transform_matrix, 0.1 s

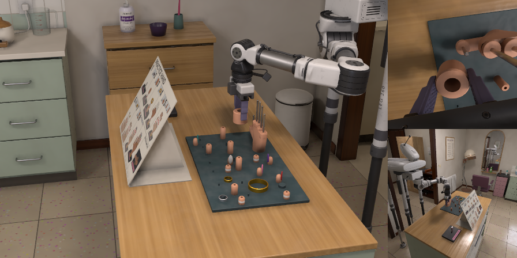R 616 34 101, 0 0 -100, 6 100 0, 48. Base. Camera 1308 1527 825, -30 -85 -43, -94 33 0
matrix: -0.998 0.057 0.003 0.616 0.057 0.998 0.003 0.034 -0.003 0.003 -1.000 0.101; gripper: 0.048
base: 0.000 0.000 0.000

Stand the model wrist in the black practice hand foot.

matrix: -0.998 -0.058 0.003 0.620 -0.058 0.998 0.003 0.001 -0.003 0.002 -1.000 0.116; gripper: 0.038
